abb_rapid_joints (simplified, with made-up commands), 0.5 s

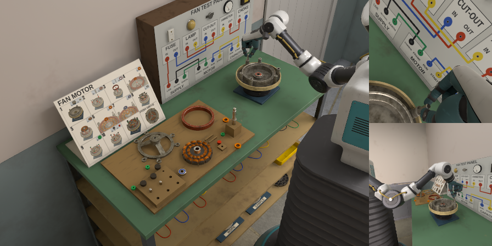R joints 41 26 85 32 -84 -11, 611 -383 158, 7 0 -100, 98 17 7, 0, tips 15 35 124, 16 54 126, 6 45 63, -10 43 56, -22 42 51. Torso joints 344. Base. Camera -81 983 1098, 46 -58 -67, -80 -60 -4
MoveAbsJ [41.3,26.1,85.2,32.0,-84.4,-10.7], v10, fine, tool0;
g_MoveTo 0.0;
Set_thumb [15.1,35.1,124.1];
Set_index [16.2,54.1,125.7];
Set_middle [6.1,44.7,62.5];
Set_ring [-10.2,43.4,55.5];
Set_little [-21.9,41.6,50.6];
Set_torso [344.5];
Set_base [0.0,0.0,0.0];

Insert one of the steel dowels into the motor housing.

MoveAbsJ [41.4,26.0,85.3,31.9,-84.7,-10.7], v10, fine, tool0;
g_MoveTo 10.3;
Set_thumb [14.8,27.3,124.3];
Set_index [15.3,64.0,125.0];
Set_middle [6.1,43.7,67.5];
Set_ring [-10.2,41.4,59.5];
Set_little [-21.9,40.6,54.6];
Set_base [-0.1,0.0,0.0];
